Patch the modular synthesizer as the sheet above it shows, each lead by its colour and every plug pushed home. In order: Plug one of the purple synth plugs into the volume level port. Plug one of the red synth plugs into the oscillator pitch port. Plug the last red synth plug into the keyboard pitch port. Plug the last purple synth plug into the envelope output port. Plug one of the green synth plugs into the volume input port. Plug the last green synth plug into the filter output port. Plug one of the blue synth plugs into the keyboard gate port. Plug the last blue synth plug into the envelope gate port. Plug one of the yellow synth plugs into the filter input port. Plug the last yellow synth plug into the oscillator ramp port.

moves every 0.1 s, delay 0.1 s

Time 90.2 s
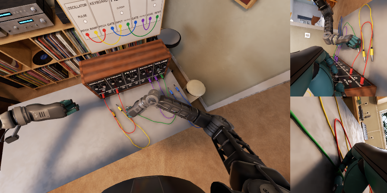C568 R474665290451580535442500419002t518534606i518559607m507544569r490540561e589628258 L411610283503574567400500505014t517473607i517433608m506457575r490460566e363565169 E495568

R502501500
R508496495500501500500m500500497r500501497
R514489490
R511475491500504500500t501508496i502491495m500500497
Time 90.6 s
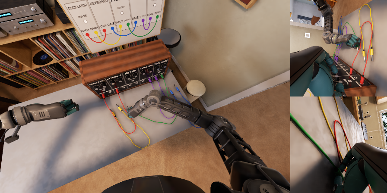C568 R476663289451580535441500419002t518534606i518558608m507544565r490541558e590628257 L411610283503574567400500505014t517473607i517433608m506457575r490460566e363565169 E495568

R504464497500506500500t500505498i501494497m500501498r500501499
R500460504500508500500t500506497i501493497
R502464510500510500500i501494497m500501499r499501499
R505475520499513499500t500505498r499501499
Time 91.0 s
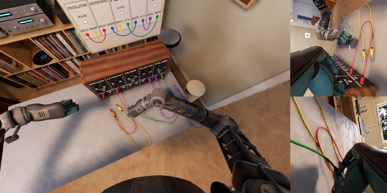C568 R478649288455580540434500425003t518534606i518558608m507545563r490542556e595625258 L411610283504574567400500505014t517473607i517433608m506457575r490460566e363565169 E495568

R508488530499516499500
R509496537499518499500
R510499539498518499500
R510500540498518499500
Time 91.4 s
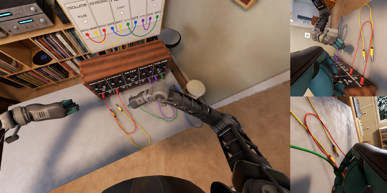C568 R482644302467581548418500443003t517534606i518558608m507545563r489543556e595623260 L411610283503574567400500505014t517473607i517433608m506457575r490460566e363565169 E495568

R509502539499517499500
R508507534500512499500t501506497i501493497
R506513528500507499500
R505518524i501494497
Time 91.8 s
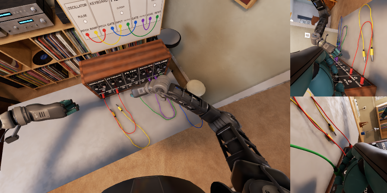C568 R486646317478583552408500461003t518534606i518558608m507545562r489543556e593622261 L411610283503574567400500505014t517473607i517433608m506457575r490460566e363565169 E495568

R504519519500501500500
R502513511
hold
hold
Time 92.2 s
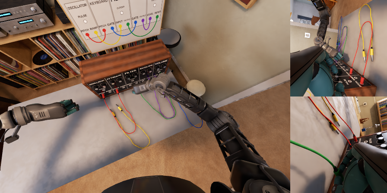C568 R488652324479583552407500463003t518534606i518558608m507545562r489543556e591623262 L411610283503574567400500505014t517473607i517433608m506457575r490460566e363565169 E495568

hold
R501500501501500500500
R501501502501499500500
R500501502
hold
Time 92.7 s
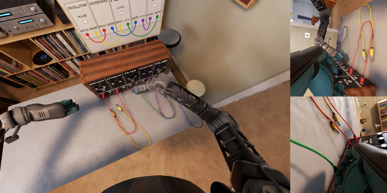C568 R488653325479582553408501462003t518534606i518558608m507545562r489543556e592623262 L411610283503574567400500505014t517473607i517433608m506457575r490460566e363565169 E495568

hold
hold
R500499501
R500499502
R499499503
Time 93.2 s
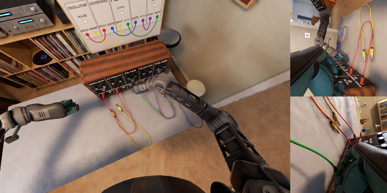C568 R488652325479582553408501462003t518534606i518558608m507545562r489543556e591623262 L411610283503574567400500505014t517473607i517433608m506457575r490460566e363565169 E495568

R499500503
R498500504
R498500505
R498499506
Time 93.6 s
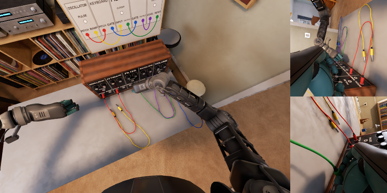C568 R487652327479582553408501462003t518534606i518558608m507545562r489543556e590623263 L411610283503574567400500505014t517473607i517433608m506457575r490460566e363565169 E495568

R498499506
R498499506
R498500506
hold
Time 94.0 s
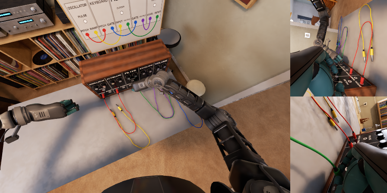C568 R486652329479583552408501462003t518534606i518558608m507545562r489543556e589622264 L411610283503574567400500505014t517473607i517433608m506457575r490460566e363565169 E495568

R499499503i501493496
Rt500508497i502492496
Rt500509496i502491495
Rt499508496i501493496
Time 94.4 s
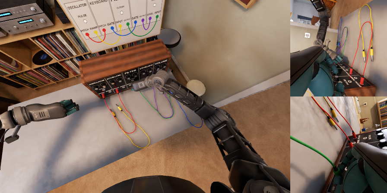C568 R486652329479582552408501462003t519534606i519558608m507545562r489543556e588622264 L411610283503574567400500505014t517473607i517433608m506457575r490460566e363565169 E495568

R500500501500501501500t500502499i500497499
R500500500500503501500t500499500i500501500
R501500499t500496500i499503500e504498499
R502501498t500495500i499505500
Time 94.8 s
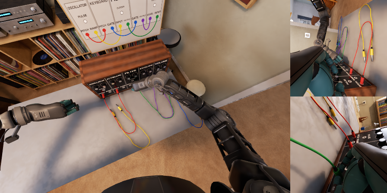C568 R486652329479582553407500464004t519533606i518559608m507545562r489543556e588622264 L411610283503574567400500505014t517473607i517433608m506457575r490460566e363565169 E495568

R504501491501500500500
R506501483t499505500i501495500m500499512r501497511
R506501485t499505500i501494500
R503500493t499504500i501494500
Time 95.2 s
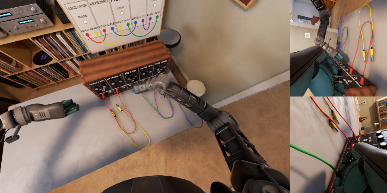C568 R488653325480582554407500464005t518532607i518559608m507543569r490540562e592623262 L411610283504574567400500505014t517473607i517433608m506457575r490460566e363565169 E495568

R500500498t500503500i501494500
R499500499i501494499
Rt500503500i500496499
R499500501t500500499
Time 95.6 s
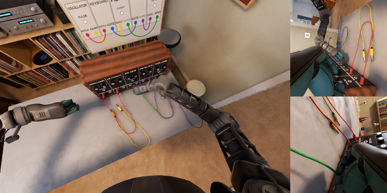C568 R488653323479582554407500464000t518535607i519553609m507544574r490540566e593623261 L411610283503574567400500505014t517473607i517433608m506457575r490460566e363565169 E495568

R498499505t501504497i501495496m500500498r500500498
R497497510t501508495i502492494m500500497r500500497
R496497514i502491494m500500497r500500497
R495497517t500510495i502490494m500500497r500500497
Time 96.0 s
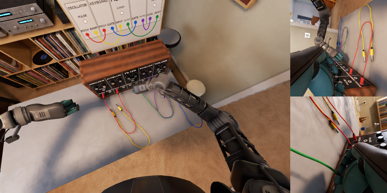C568 R487652325480582553407500464000t519534606i520553608m507544572r490540564e592623262 L411610283503574567400500505014t517473607i517433608m506457575r490460566e363565169 E495568

R495495519m500500497r500500497
R496493521i502490495m500500497r500500497
R497494516
R499494514m500500497r500501497
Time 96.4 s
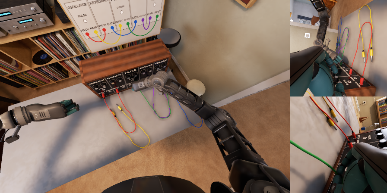C568 R486652329479583552407500463000t520534606i519553607m507544568r490540560e588622265 L411610283503574567400500505014t517473607i517433608m506457575r490460566e363565170 E495568

R500496508
R501499503m500500497r500501498
R501500500
R502501499m500500498r500501499
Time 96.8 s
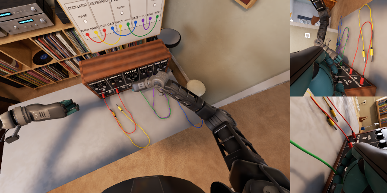C568 R486652328479582554407500464000t520534607i519553608m507544565r490541558e589622264 L411610283503574567400500505014t517473607i517433608m506457575r490460566e363565169 E495568

R502501499t499506496i501496496m500500501r500500501
R503500500t499499499i499506499m499500506r500499505
Rt499493500i498513499m499501508r500498508
Rt499491501i498514500m500500506r500499506
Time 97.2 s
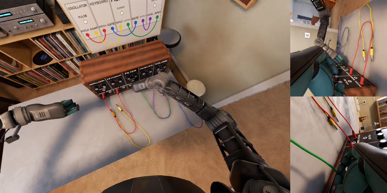C568 R487653328480582554407500464001t518534605i519556607m506544568r490541561e590623263 L411610283503574567400500505014t517473607i517433608m506457575r490460566e363565169 E495568

Ri499509501m500500502r500500504
R500500500i500503500m500500502
Rm500499502
Ri500499500
R501498499
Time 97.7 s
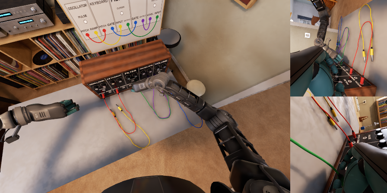C568 R487652328479582554407500464014t517526606i518568607m506544574r490540566e590622263 L411610283503574567400500505014t517473607i517433608m506457575r490460566e363565169 E495568

R504490494
R509482490
R523483492501500500500
R537489497
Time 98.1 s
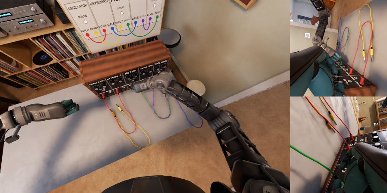C568 R490647325479582554407500464014t517526606i518567608m506543574r490540566e593622263 L411610283504574567400500505014t517473607i517433608m506457575r490460566e363565169 E495568

R547495501
R550498503501500501500
R551499504
R552500503501500500500
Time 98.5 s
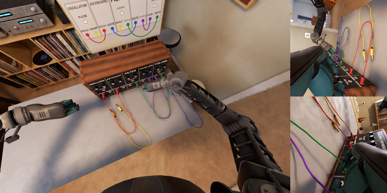C568 R509645326479580556407500464014t517526606i518567608m506543574r490540566e607618256 L411610283504574567400500505014t517473607i517433608m506457575r490460566e363565169 E495568

R551499504501500500500
R551499504501500500500
R552500504501500501500
R552500503
